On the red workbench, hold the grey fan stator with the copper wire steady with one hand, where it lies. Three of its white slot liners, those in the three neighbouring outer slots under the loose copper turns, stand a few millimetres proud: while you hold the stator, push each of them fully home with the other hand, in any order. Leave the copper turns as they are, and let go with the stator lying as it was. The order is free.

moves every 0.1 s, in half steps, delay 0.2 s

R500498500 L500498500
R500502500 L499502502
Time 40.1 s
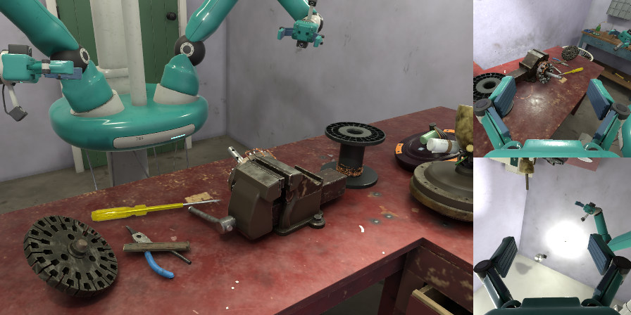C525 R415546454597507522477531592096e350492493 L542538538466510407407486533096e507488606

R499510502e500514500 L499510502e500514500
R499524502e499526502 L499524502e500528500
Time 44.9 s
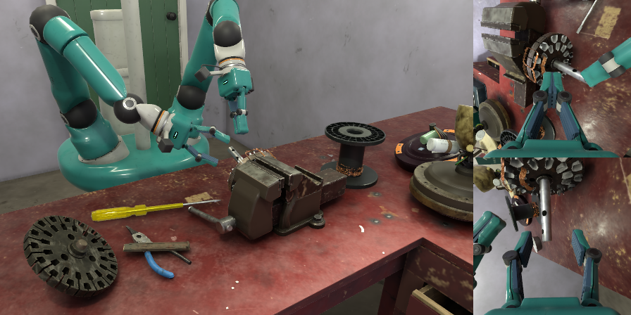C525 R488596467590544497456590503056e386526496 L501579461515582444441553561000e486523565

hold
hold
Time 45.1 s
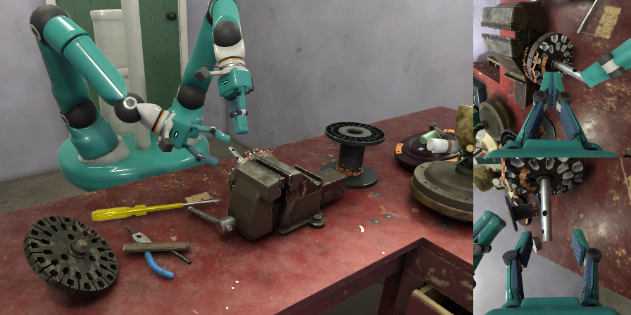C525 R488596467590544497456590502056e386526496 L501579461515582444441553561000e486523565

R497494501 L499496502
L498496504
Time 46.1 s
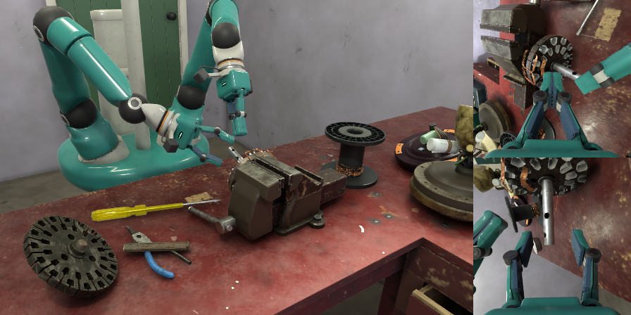C525 R492596467590544497456590503052e388527496 L500580459515582444441553561000e486523564

R532510499498500499462 L488518476
R517504498 L489514478
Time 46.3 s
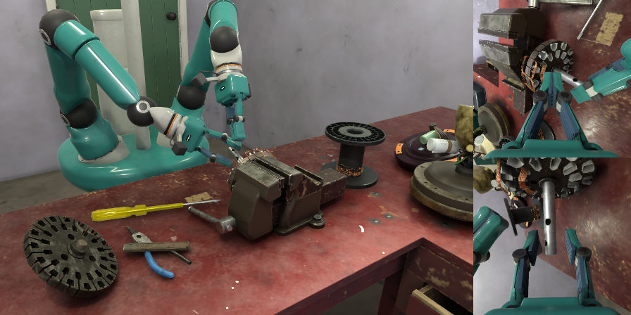C525 R497598466590544497456590503038e392529495 L499582457515581444441553561000e486524561

L491510484
L495504493
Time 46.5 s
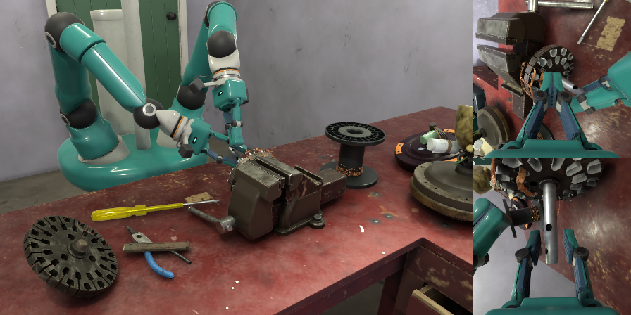C525 R500599466590544497456590502028e395530494 L498584454515581444442553561000e485525558

hold
hold
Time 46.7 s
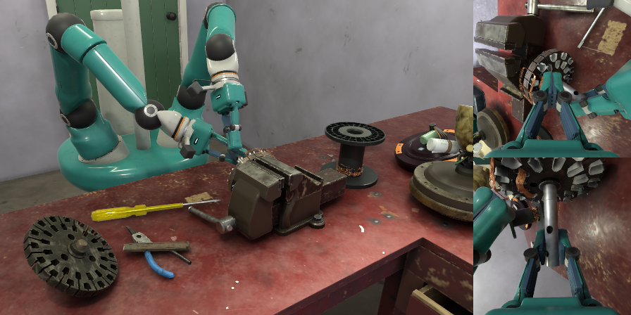C525 R500599466590543497457590502016e396531494 L497586452515581444442553561000e485526556

L499496502
hold
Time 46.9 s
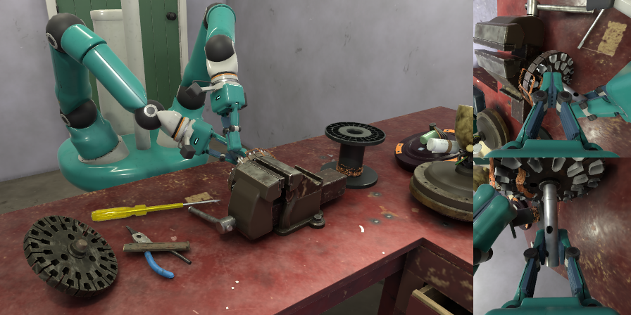C525 R500599466590543497457590502016e396531494 L497586452515581444442554561000e485526556

hold
hold
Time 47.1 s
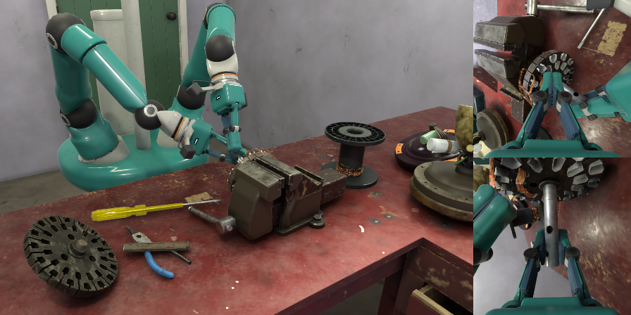C525 R500599466590543497457590502016e396531494 L497586452515581444442554561000e485526556

L499494502
hold
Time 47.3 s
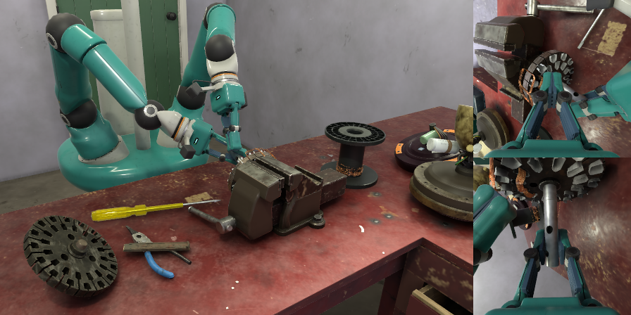C525 R500599466590543497457590502016e396531494 L497586452515581444442554561000e485526556

L498496499
hold
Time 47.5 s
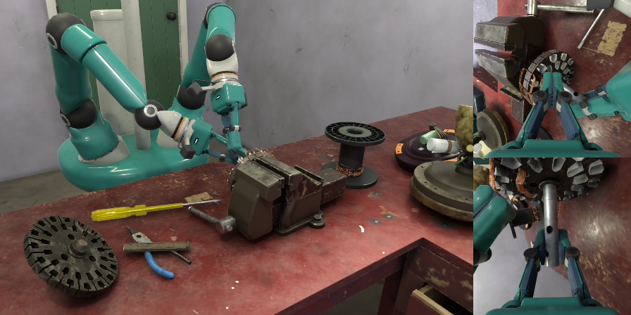C525 R500599466590543497457590502016e396531494 L497585452515581444442554561000e485526556

hold
L503516490
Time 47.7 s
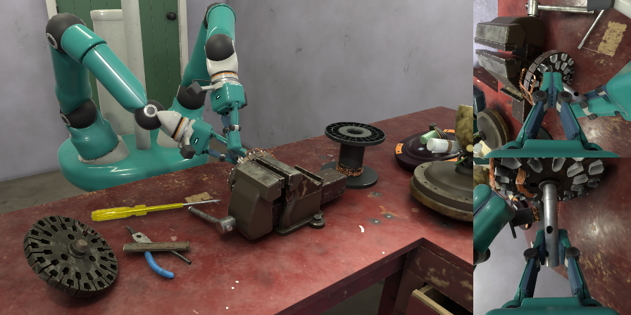C525 R500599466590543497457590502016e396531494 L497585452515581444442554561000e485526556

L505532478498500499500
L509528475
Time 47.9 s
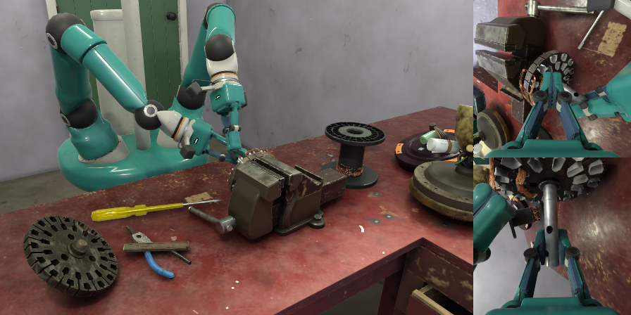C525 R500599466590543497457590502016e396531494 L497586452515581443442554561000e485526556

L509510482
L508502489
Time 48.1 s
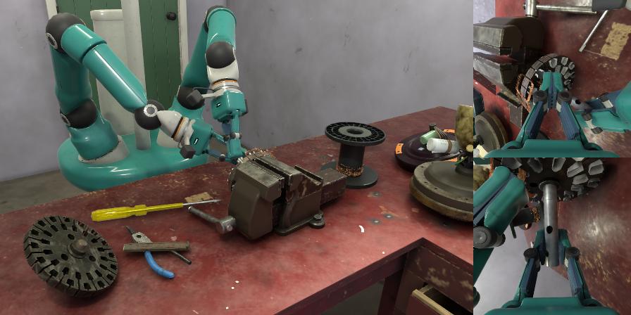C525 R500599466590543497457590502016e396531494 L498590449515581443442554561000e485528553

L506500489
L505500491
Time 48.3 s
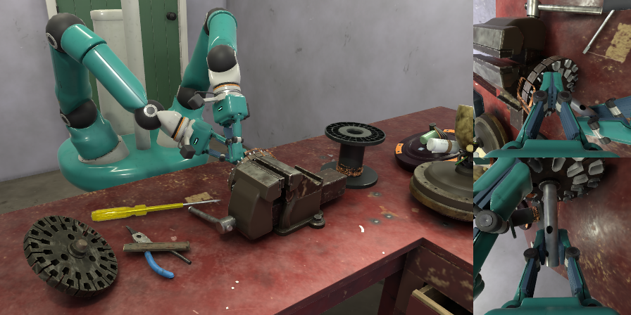C525 R500599466590543497457590502016e396531494 L499591447516581443442554561000e485530551

L502498496
L495496509499500497500
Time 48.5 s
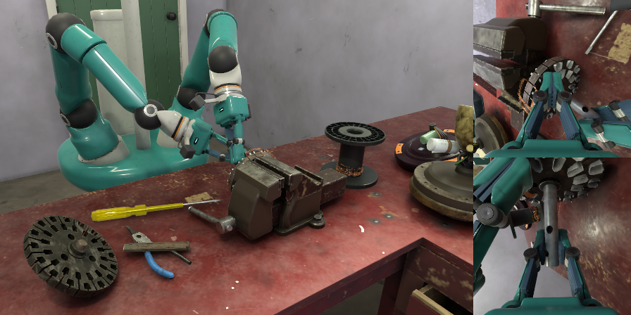C525 R500599466590544497457590502016e396531494 L500591446516581443442554561000e486530550

L493494521498502492500
L503490529495502484500
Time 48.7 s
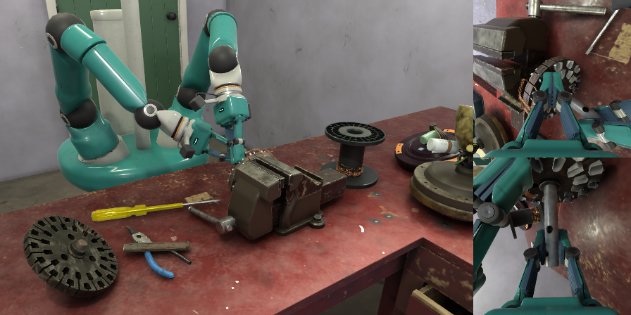C525 R500599466590544496456590502016e396531494 L500591446516581443442554561000e486531550

L522484527493502476500
L530486520493502471500
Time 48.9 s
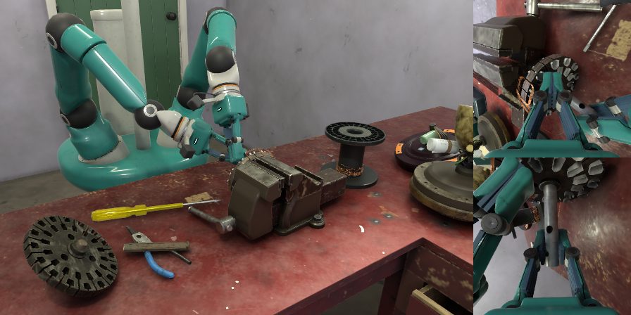C525 R500599466590543496457590502016e396531494 L499591449518580442445557561000e485529552

L529490513494502472500
L521496500
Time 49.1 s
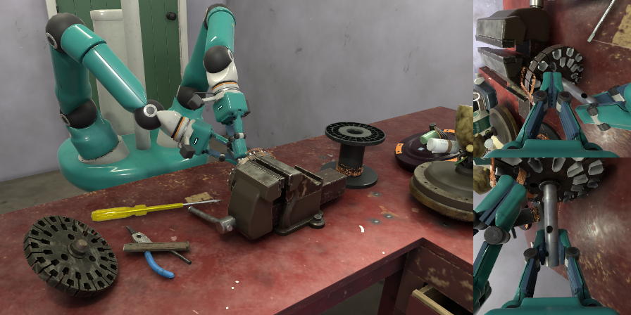C525 R500599466590543496457590502016e396531494 L502589451526576440451564559000e485527555

L512500490498500495500
L509502487
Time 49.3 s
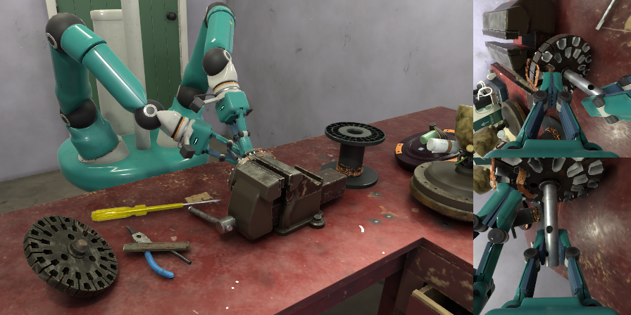C525 R500599466590543496457590502016e396531494 L505589452532572438457569558000e485526557

L508500489
L506498494
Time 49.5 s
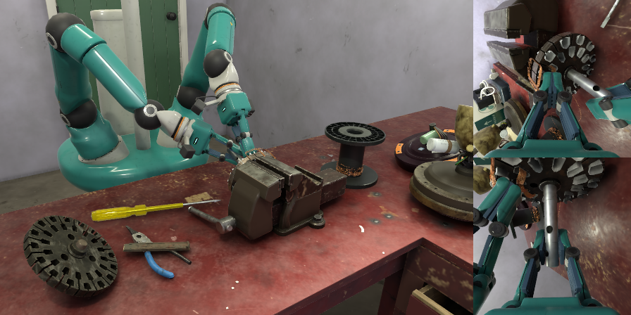C525 R500599466590543496457590502016e396531494 L506589451532571438458570558000e486526556

L501498498
L495496509
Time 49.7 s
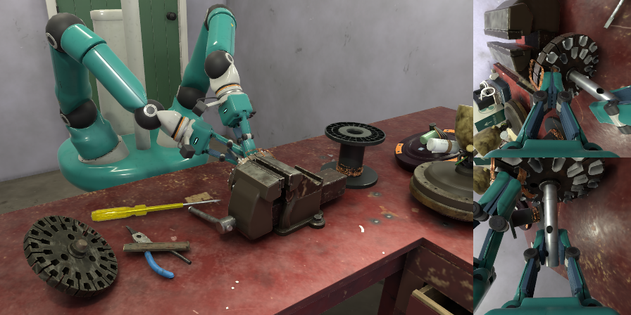C525 R500599466590543496457590502016e396531494 L507590450532572438458570558000e486527555

L492494519499498502500
L497492523498498504500
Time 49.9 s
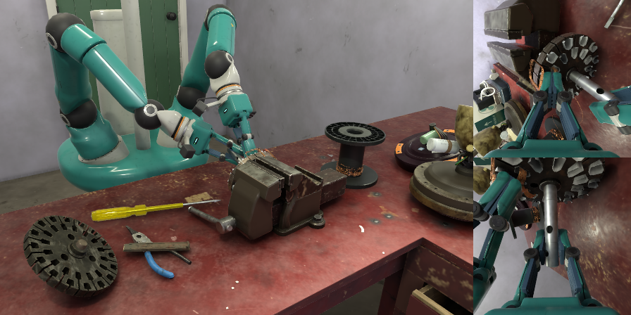C525 R500599466590543496457590502016e396531494 L507590450532571438458570558000e486527555

L507492522496498507500
L514496516496498507500
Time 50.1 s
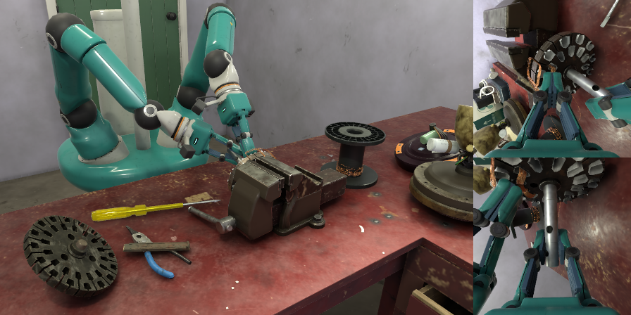C525 R500599466590543496457590502016e396531494 L506589452532571438457569558000e486526557

L516498508496498507500
L514502496
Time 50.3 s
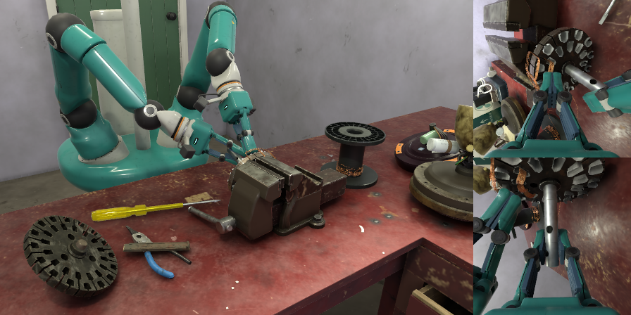C525 R500599466590543497457590502016e396531494 L507589454531571437455569556000e486525559

L511502488
L507502486
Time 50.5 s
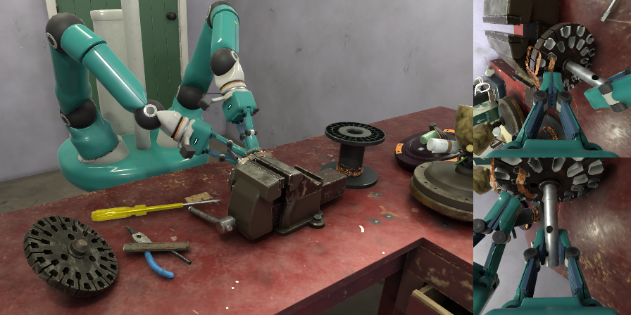C525 R500599466590543496457590502016e396531494 L509589455530571436453569555000e487525560

L507500488
L505498491
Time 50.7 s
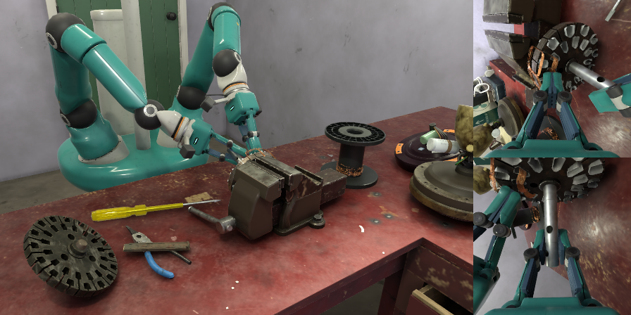C525 R500599466590543496457590502016e396531494 L510590453530571437453569555000e488526559

L503498495
hold
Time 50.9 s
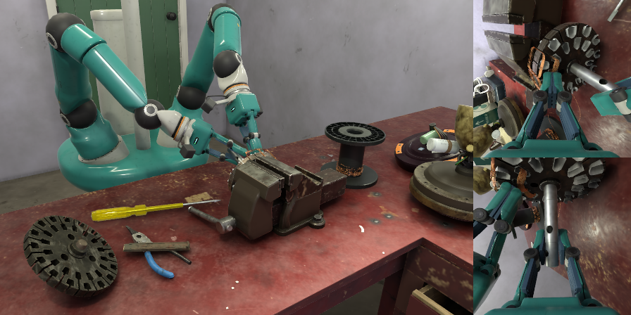C525 R500599466590544496457590502016e396531494 L510590452530572437453568555000e488527558

hold
L494496506
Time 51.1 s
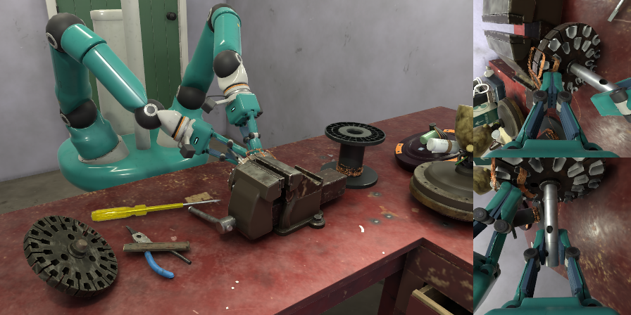C525 R500599466590544496457590502016e396531494 L510590452530572437452568555000e488527558

R498500504501500498540 L489492517
L486488522
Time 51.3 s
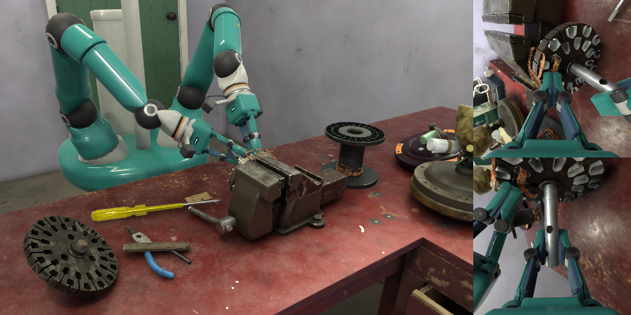C525 R500599466590544496457590502016e396531494 L510590452530572437453568555000e488527558

L489484521
L491478520
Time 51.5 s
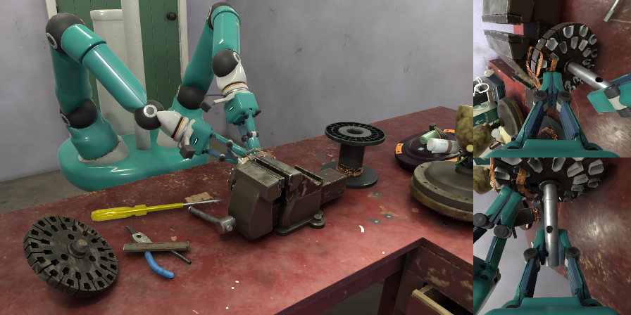C525 R500599466590543497457590502016e396531494 L509589454530571436453569555000e488526559

R497494501 L494468520
R481486501 L496460520
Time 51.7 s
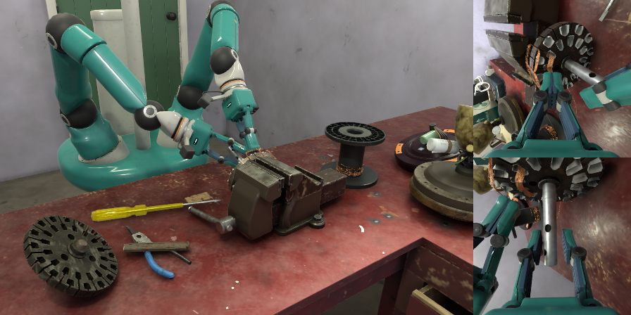C525 R500599466590543497457590503035e396531494 L508588456530571436453569555000e487525561

R463478501 L500456521
R446468503 L502452517
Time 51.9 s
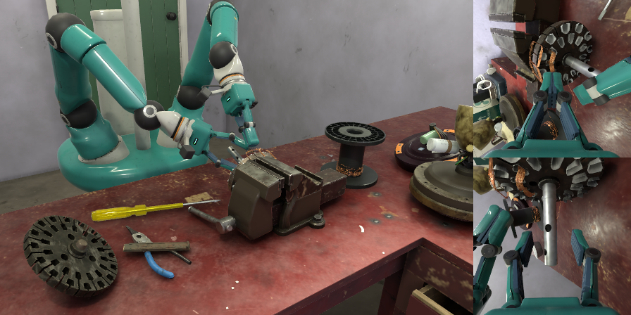C525 R499599466590543497457590503056e396531494 L507584458530571436453569555000e487523564

R435458504 L503452515
R430454504 L503456515
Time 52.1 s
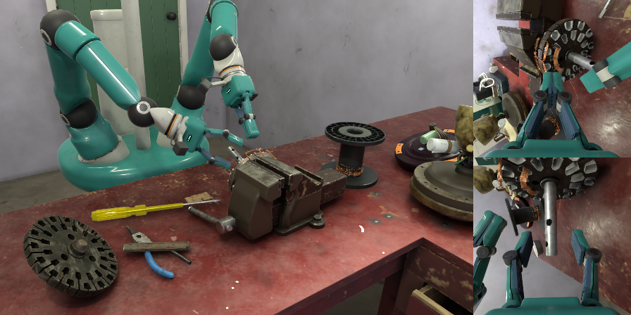C525 R495596466590543496457590503056e392529495 L508580460530571436453569555000e486522567

R433454503 L503460515
R444462504 L502468513
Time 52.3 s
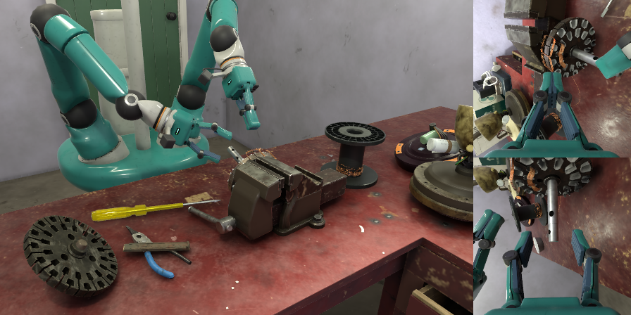C525 R488592467590543496457590503056e386526497 L508575462530571436453569555000e486521569

R456470502 L502476510
R476482503 L500486504
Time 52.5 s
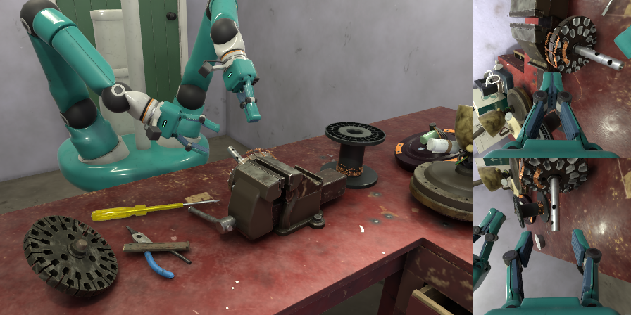C525 R481587467590543496457590503056e379523500 L508571463530571436453569555000e486520571

hold
hold
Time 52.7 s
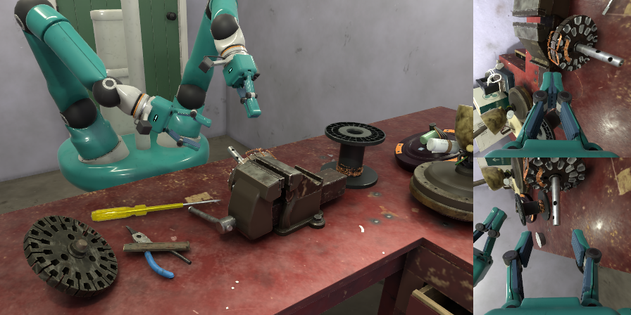C525 R476585467590543496457590503056e374521503 L508569464530571436453569555000e486520572

hold
R500498500
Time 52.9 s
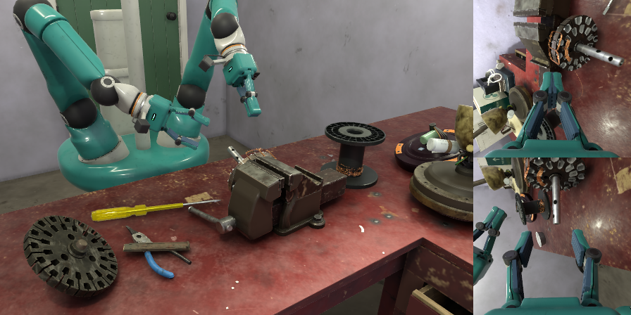C525 R476585467590543497457590503056e373521504 L508569464530571437453569555000e486520572

hold
hold
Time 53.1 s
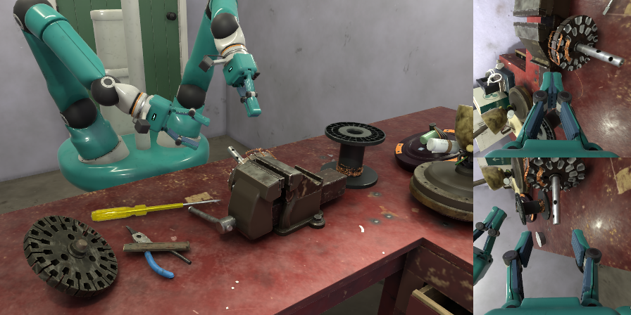C525 R476585467590543497457590503056e374521504 L508569464530571437453569555000e485520572

hold
hold
